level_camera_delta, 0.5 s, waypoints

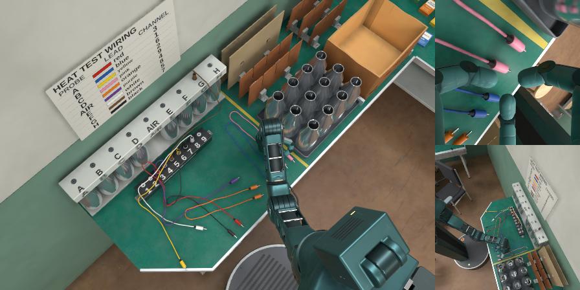R 254 1463 563, 50 83 -24, 64 -54 -55, 26, tips 0 -21 136, 18 11 137, -18 11 136. Base. Camera 1505, 1 92 39, 100 -1 0

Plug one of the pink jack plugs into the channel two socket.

R499500500500500500490t500529494i500500500m500500500 B500500500
